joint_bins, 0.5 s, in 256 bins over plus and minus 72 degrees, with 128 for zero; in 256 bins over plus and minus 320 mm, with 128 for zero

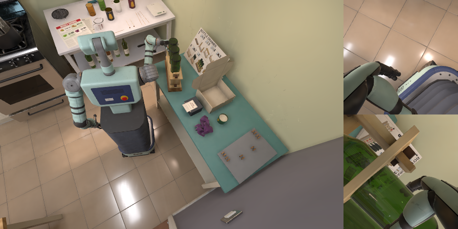R joints 40 -1 22 95 -67 -113 3, 402 -452 1052, -80 -60 0, 60 -80 0, 81, tips 13 -12 103, 18 86 105, 3 89 106. L joints -29 13 -4 62 64 -35 59, 32 268 468, 15 -77 -62, -1 -63 78, 81, tips 13 10 103, 18 -89 104, 3 -90 105. Torso joints 254. Base. Camera -664 -241 2036, 42 -10 -90, -15 -99 4

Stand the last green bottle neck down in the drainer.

140 128 125 107 132 114 144 255 128 128 128 128 128 128 128 128 128 128 128 128 128 128 128 128 255 128 128 128 128 128 128 128 128 128 128 128 128 128
